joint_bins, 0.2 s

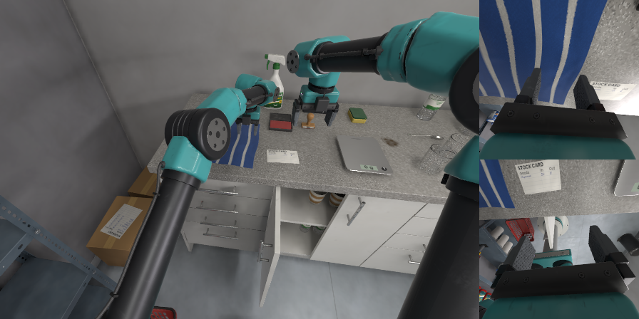R joints -16 25 92 -21 70 24, 608 -220 1138, 0 0 -100, 0 -100 0, 94. L joints -25 65 50 -18 75 22, 775 -28 976, -1 0 -100, -16 -99 0, 58. Camera 52 0 1505, 72 0 -70, 0 -100 0

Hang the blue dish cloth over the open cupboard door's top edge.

128 128 128 128 128 128 255 128 130 126 128 128 128 156
